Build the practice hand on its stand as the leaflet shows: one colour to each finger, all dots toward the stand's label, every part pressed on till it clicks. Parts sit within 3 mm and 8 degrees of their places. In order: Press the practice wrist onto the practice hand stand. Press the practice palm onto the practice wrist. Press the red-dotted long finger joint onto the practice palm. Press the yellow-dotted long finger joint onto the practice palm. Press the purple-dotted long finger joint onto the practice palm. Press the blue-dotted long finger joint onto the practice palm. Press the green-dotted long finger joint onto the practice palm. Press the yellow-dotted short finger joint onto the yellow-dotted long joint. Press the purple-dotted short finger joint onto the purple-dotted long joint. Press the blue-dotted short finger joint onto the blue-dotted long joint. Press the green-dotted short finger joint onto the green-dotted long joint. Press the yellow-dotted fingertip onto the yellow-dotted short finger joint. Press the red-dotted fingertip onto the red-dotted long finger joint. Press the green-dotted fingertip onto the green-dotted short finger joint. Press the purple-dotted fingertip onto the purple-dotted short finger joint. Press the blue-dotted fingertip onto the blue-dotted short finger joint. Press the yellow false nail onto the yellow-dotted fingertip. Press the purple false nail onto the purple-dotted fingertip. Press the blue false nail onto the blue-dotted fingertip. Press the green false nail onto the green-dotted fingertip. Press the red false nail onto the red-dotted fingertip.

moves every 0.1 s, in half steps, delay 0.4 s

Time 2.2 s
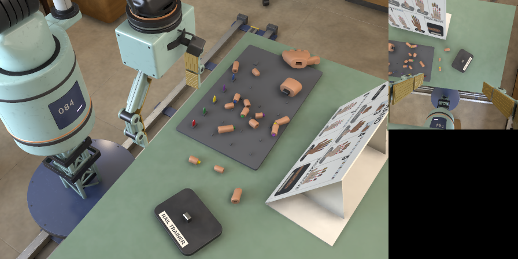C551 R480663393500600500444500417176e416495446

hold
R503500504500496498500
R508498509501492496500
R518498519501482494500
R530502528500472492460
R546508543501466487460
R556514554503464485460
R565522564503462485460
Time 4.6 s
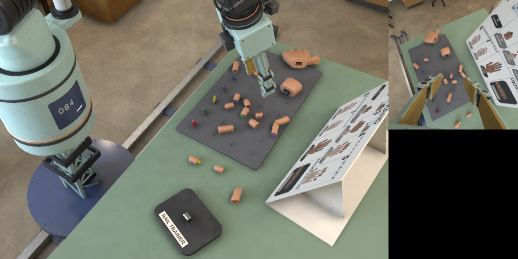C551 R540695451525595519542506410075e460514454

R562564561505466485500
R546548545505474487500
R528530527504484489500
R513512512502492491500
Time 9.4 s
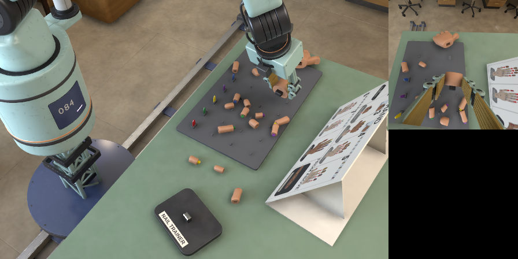C551 R557722466524593528574501433055e487536455

R465494452482502520500
R460492445478504523500
R453492434477504525500
R447492425473504528500
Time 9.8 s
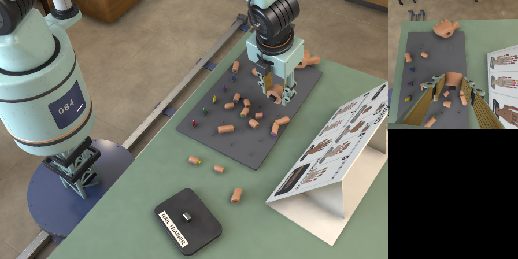C551 R551720459513597519573504431055e485534456

R441492414472504530500
R438492409468504533500
R436494407468504533500
R436496407466504534500
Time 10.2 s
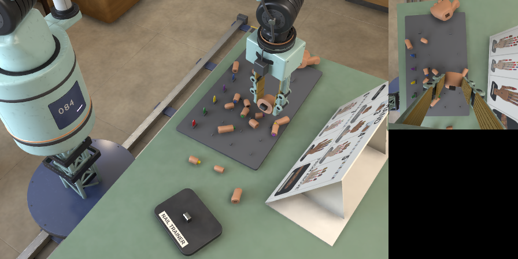C551 R542718447499600507570505429055e484533455

R436498407466502534500
R436500407467502536500
R436500409468504533500
R436502411468504533500
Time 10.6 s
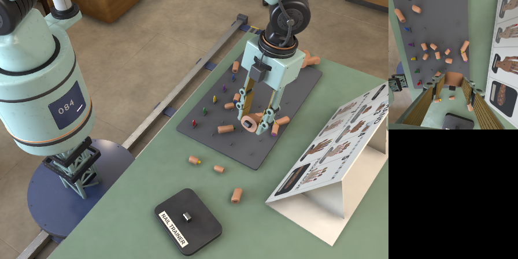C551 R529717428479597490566507426055e486536453

R437504413468502533500
R442506416468502533500
R445508422468502533500
R446510426468502533500
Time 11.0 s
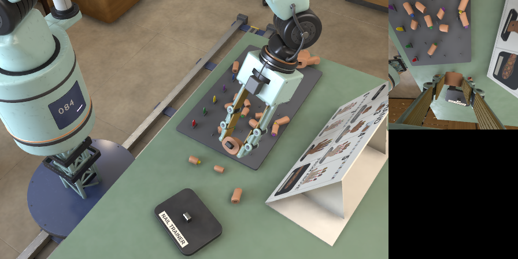C551 R516717409458587473562507422055e492544448

R450512429469502535500
R451514433470502533500
R453522432472500530500
R453526434477500525500
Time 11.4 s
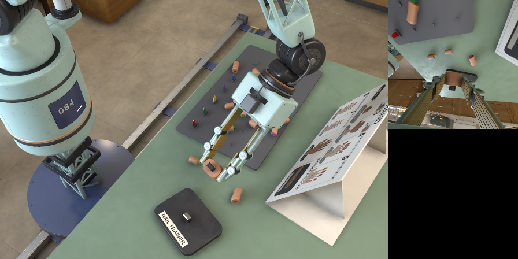C551 R503718393440569460559505419055e501558442

R467524452485498515500
R480514474
R492506489496496501500
R497504495498498500500
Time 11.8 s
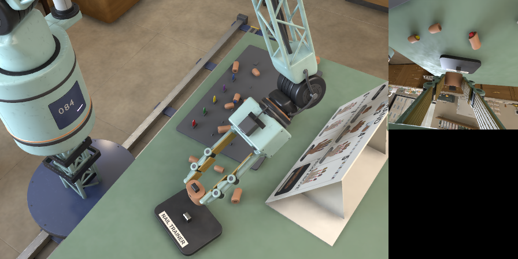C551 R493721378426547452555502417055e509576434

hold
hold
hold
hold
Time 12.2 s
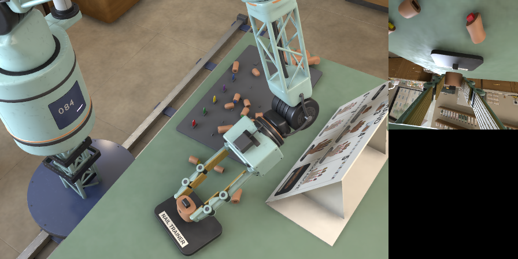C551 R489724373424541449556501417055e511580432

hold
R498502500
R498506500
R498510500500498500500
R500512500
R500512500
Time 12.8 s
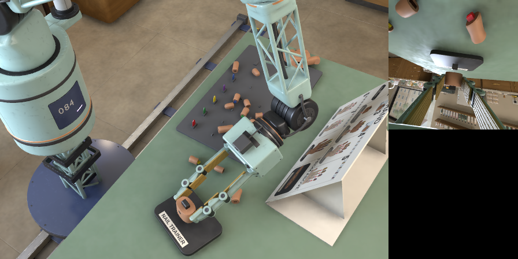C551 R489724373424541449556501417055e511581431

R500512500
R500512500
R500512500
R500512500
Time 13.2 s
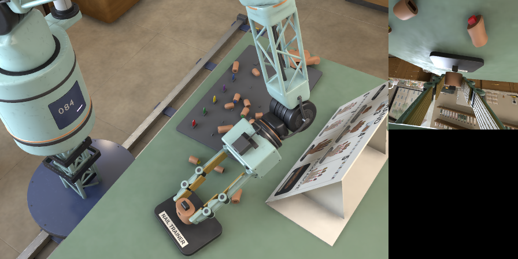C551 R489726373425541448557501418055e512582431

R498512498
R500512500
R500512500
R500508500
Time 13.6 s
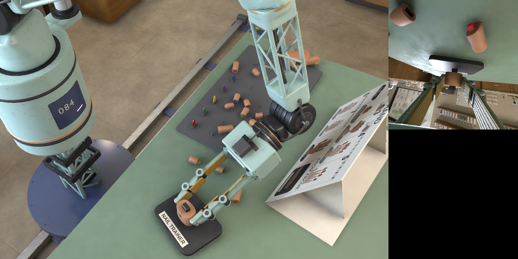C551 R489729373425541448557501418055e512584431

hold
hold
R500502500
R500506500
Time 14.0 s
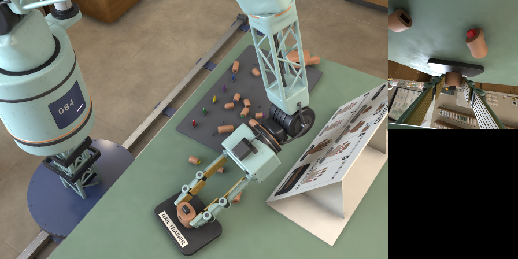C551 R489731373425541448557501418055e513586431

R500510500
R498510500
R498514500500500500500
R498520498
R500500500500500500500
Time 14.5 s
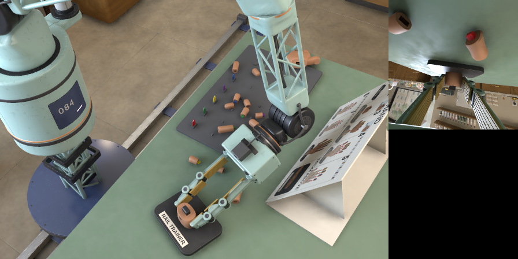C551 R489732373424540448557501418055e514587431

R498498500502500498500
hold
hold
hold
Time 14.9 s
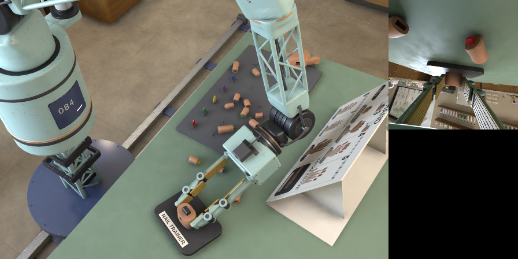C551 R489732373424538448557500418055e514589431

hold
R500500500500500500500
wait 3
R500500500500500500514
hold
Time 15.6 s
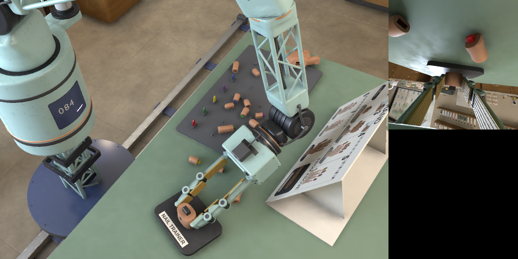C551 R489732373425540448557500418055e514588431

hold
hold
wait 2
R505496503
R512490508
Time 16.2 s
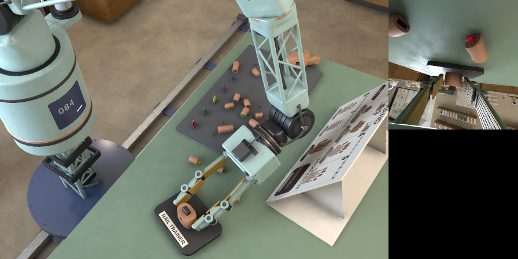C551 R489732373425540448557500418069e514588431

R524484517
R536482525
R542478534
R544474542
R547470560
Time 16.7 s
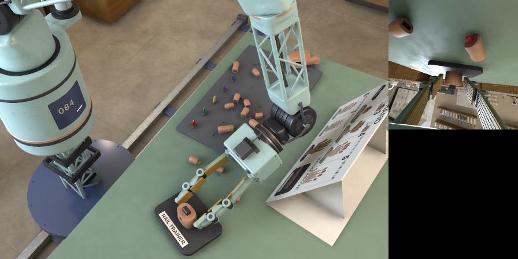C551 R492731375425540448557500418069e514587433

R551470577500500500540
R551472589502496500540
R553478595504492499540
R551482598504486499540
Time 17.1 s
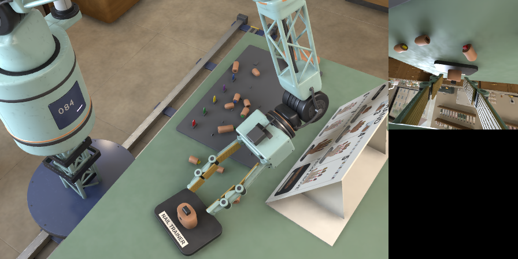C551 R501725384425541448557500418069e516584441

R552486601506484499532
R550486602506484499500
R552488600508484498500
R552492600508484498500
